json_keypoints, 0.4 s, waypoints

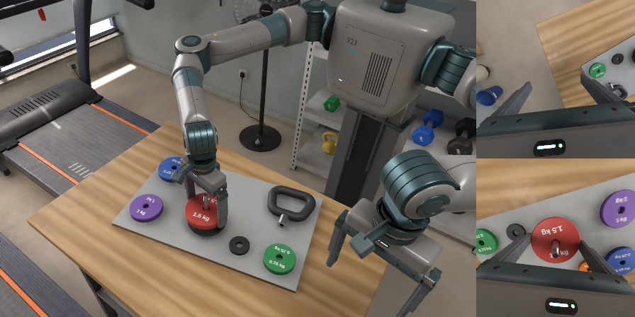R 686 -97 927, 0 0 -100, 0 -100 0, 122. L 688 356 1117, 0 0 -100, 0 -100 0, 128. Base. Camera 1069 415 1698, -52 -52 -67, -72 70 1
{"right": {"points": [686.7, -96.6, 1047.4, 686.4, -25.4, 927.4, 686.3, -167.8, 927.4]}, "left": {"points": [688.1, 355.9, 1236.8, 687.9, 282.0, 1116.8, 687.7, 430.0, 1116.8]}, "base": [0.0, 0.0, 0.000]}

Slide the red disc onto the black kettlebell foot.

{"right": {"points": [686.4, -95.8, 1023.7, 686.1, -29.9, 903.7, 686.1, -161.7, 903.7]}, "left": {"points": [687.1, 356.1, 1237.4, 686.9, 282.1, 1117.4, 686.8, 430.1, 1117.5]}, "base": [0.0, 0.1, 0.000]}
